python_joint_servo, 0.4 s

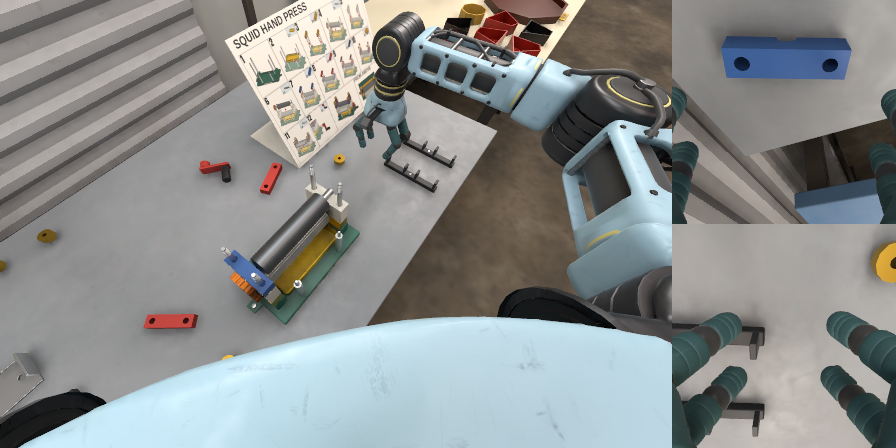R joints 82 40 -85 82 84 -89 -2, 544 -207 82, -1 0 -100, 73 69 0, 47, tips 18 -31 131, 19 32 131, -19 31 131, -19 -31 131. L joints 12 66 19 59 -141 96 158, 331 742 76, -7 24 -97, -96 -28 0, 108, tips 18 62 131, 19 -62 131, -19 -63 131, -19 63 131. Torso joints 703. Base. Camera 117 -12 534, 46 -10 -88, -21 -98 0
right.servo_j([1.430, 0.695, -1.479, 1.426, 1.468, -1.556, -0.031])
right.gripper.move(0.047)
right.move_thumb(0.018, -0.031, 0.131)
right.move_index(0.019, 0.032, 0.131)
right.move_middle(-0.019, 0.031, 0.131)
right.move_ring(-0.019, -0.031, 0.131)
left.servo_j([0.202, 1.153, 0.330, 1.026, -2.454, 1.682, 2.749])
left.gripper.move(0.108)
left.move_thumb(0.018, 0.062, 0.131)
left.move_index(0.019, -0.062, 0.131)
left.move_middle(-0.019, -0.063, 0.131)
left.move_ring(-0.019, 0.063, 0.131)
torso.move(0.703)
base.move(0.000, 0.000, 0.000)

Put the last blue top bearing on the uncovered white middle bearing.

right.move_thumb(0.018, -0.032, 0.131)
right.move_index(0.019, 0.031, 0.131)
right.move_ring(-0.019, -0.032, 0.131)
left.servo_j([0.185, 1.108, 0.304, 0.976, -2.465, 1.591, 2.739])
left.gripper.move(0.099)
left.move_thumb(0.018, 0.059, 0.131)
left.move_index(0.019, -0.059, 0.131)
left.move_middle(-0.019, -0.059, 0.131)
left.move_ring(-0.019, 0.059, 0.131)
